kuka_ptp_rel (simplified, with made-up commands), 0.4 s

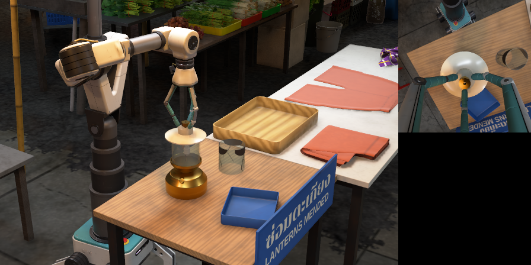R joints 127 50 -103 129 115 -88 47, 450 -162 264, 0 0 -100, 88 48 0, 37, tips 0 -25 199, 22 12 199, -22 12 200. Torso joints 327. Base. Camera 1296 -1847 1092, -39 82 -42, 90 43 0

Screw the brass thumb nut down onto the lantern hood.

PTP_REL {A1 -4.00, A2 0.52, A3 4.71, A4 -0.03, A5 -0.98, A6 -2.74, A7 -46.50}
GRIP(37.8)
SET_thumb({thumb_x 0.0, thumb_y -1.3, thumb_z 0.3})
